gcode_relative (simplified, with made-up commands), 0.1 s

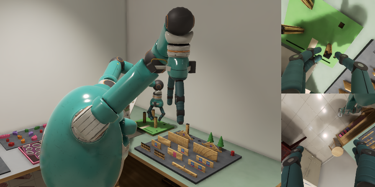R 307 -437 525, 0 0 -100, 0 100 0, 126, tips 0 -75 146, 12 74 147, -12 74 147. L 317 609 87, -5 7 -100, 91 -40 -7, 34, tips 0 26 145, 12 -25 146, -12 -25 146. Base. Camera 200 -1184 789, 1 96 -28, 100 -1 0

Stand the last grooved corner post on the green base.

T2 G91 G1 X0.7 Y-0.7 Z4.0 A0.0 B0.0 C0.0 S33.8
